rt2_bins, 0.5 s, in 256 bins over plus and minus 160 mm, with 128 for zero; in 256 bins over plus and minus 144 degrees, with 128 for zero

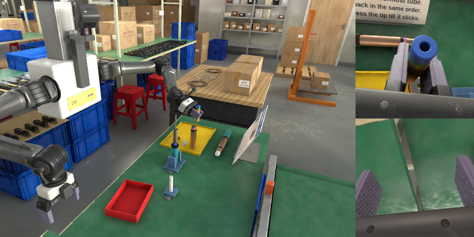R 478 -543 898, 0 0 -100, 0 100 0, 94. L 678 207 949, 90 -11 -42, -13 -99 0, 18. Base. Camera 1030 -935 1496, -34 83 -44, 92 40 3

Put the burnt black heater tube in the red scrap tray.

0 129 143 130 128 130 133 109 128 128 128 128 128 128 214 128 128 128
